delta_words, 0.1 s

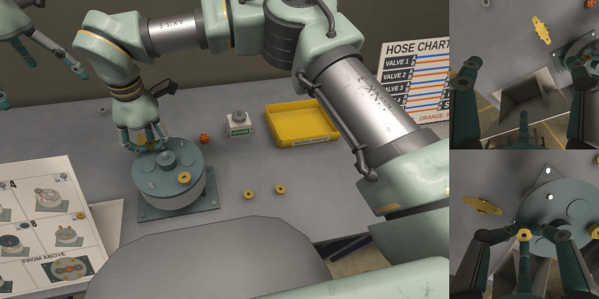R -176 406 333, 1 100 0, 21 0 -98, 21, tips 0 -18 146, 15 10 146, -15 10 145. L -378 266 391, 0 100 0, 98 0 18, 142, tips 0 82 147, 71 -41 147, -71 -41 147. Camera 574, 0 79 61, 100 0 0

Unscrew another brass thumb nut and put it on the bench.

R up 1 away 1 ccw 37 close 15t500515493i483486489m517489490 L right 0 tipaway 0
